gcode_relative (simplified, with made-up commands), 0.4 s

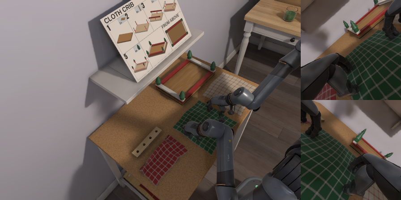R 524 -21 19, 1 0 -100, 98 19 1, 46, tips 17 16 124, 26 78 125, 6 78 125, -13 40 67. L 497 176 19, -1 -1 -100, -99 -12 1, 46, tips 17 -15 124, 26 -78 125, 6 -78 124, -13 -40 67. Base. Camera 106 648 1058, 54 -33 -77, -61 -79 -9

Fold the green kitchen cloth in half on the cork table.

T1 G91 G1 X0.0 Y0.0 Z-3.4 A0.0 B0.0 C0.0 S45.6
T2 G91 G1 X0.1 Y0.2 Z-3.7 A0.0 B0.0 C0.0 S46.3
